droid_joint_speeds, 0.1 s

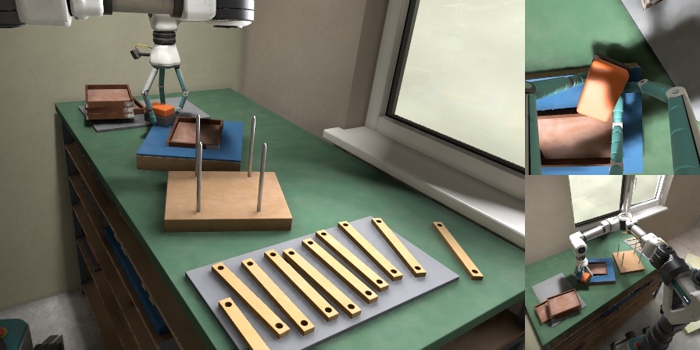R joints 106 85 -112 101 -92 82 -118, 424 -461 858, -3 -2 -100, 70 -71 -1, 37, tips 0 -45 198, 14 9 196, -3 12 195. Torso joints 324. Base. Camera -808 -497 1290, 88 -18 -44, -16 -98 8

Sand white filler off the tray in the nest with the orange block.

[-0.10, -0.57, 0.03, -0.39, 0.16, -0.10, 0.15, 0.88, 0.000, 0.000, 0.000, 0.000, 0.000, 0.000, 0.000, 0.000, 0.000, 0.000, 0.004, 0.002, 0.00]
